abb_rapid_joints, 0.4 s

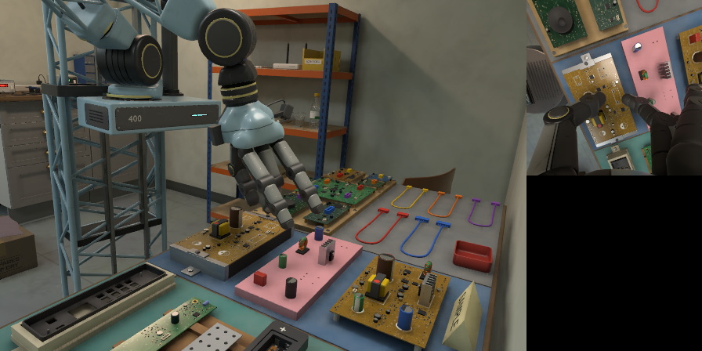R joints 65 59 71 118 120 -48 -131, 639 -70 97, 9 22 -97, 98 -22 4, 27, tips 0 -27 175, 30 119 162, 0 23 177, -30 118 162. Torso joints 495. Camera 1083 -544 315, -66 71 -26, 72 69 5
MoveAbsJ [64.6,58.9,70.7,117.9,119.9,-48.4,-130.5], vmax, fine, tool0;
g_MoveTo 26.6;
Set_thumb [0.0,-26.6,175.3];
Set_index [30.3,118.6,162.2];
Set_middle [0.0,23.3,177.5];
Set_ring [-30.3,117.9,162.5];
Set_torso [495.0];

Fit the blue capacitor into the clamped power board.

MoveAbsJ [53.5,52.6,62.1,118.2,115.4,-33.8,-94.4], vmax, fine, tool0;
g_MoveTo 27.5;
Set_thumb [0.0,-26.0,175.5];
Set_index [30.3,123.9,157.1];
Set_middle [0.0,24.5,178.4];
Set_ring [-30.3,123.9,157.5];
